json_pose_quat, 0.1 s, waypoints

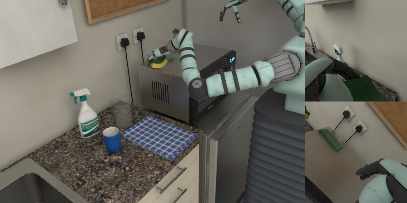R 396 -86 481, 0 0 -100, 100 0 0, 81, tips 13 -10 103, 18 89 104, 3 90 105. L 618 260 345, 59 -31 -75, -47 -88 0, 61, tips 12 1 104, 18 -71 105, 4 -75 105. Camera -273 1296 871, 59 -65 -49, -77 -64 -7
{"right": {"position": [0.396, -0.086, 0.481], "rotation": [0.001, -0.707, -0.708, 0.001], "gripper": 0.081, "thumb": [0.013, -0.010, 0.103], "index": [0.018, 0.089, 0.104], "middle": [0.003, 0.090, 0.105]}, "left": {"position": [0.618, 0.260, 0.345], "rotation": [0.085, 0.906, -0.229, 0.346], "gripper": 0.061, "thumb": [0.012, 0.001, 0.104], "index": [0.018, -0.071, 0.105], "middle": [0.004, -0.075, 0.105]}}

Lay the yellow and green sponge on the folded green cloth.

{"right": {"rotation": [0.001, -0.706, -0.708, 0.001]}, "left": {"position": [0.659, 0.199, 0.339], "rotation": [0.090, 0.895, -0.213, 0.382], "gripper": 0.045, "thumb": [0.012, -0.003, 0.104], "index": [0.018, -0.069, 0.105], "middle": [0.004, -0.071, 0.105]}}
